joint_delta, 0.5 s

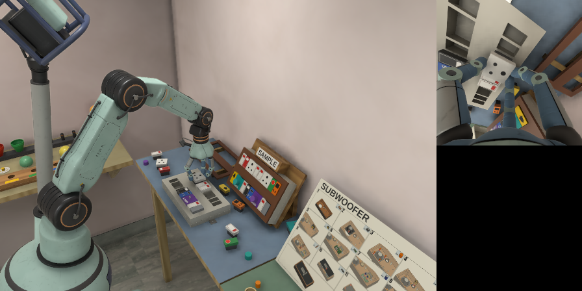R joints -22 24 96 -6 51 20, 456 189 870, 0 -2 -100, 99 11 -1, 31, tips 0 -50 147, 9 6 147, -8 6 147. Torso joints 177. Base. Camera 60 -991 1735, 31 80 -51, 93 -38 -2

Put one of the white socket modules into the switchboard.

R504514501506486488484t500514498i492491494m507491495 B500500500
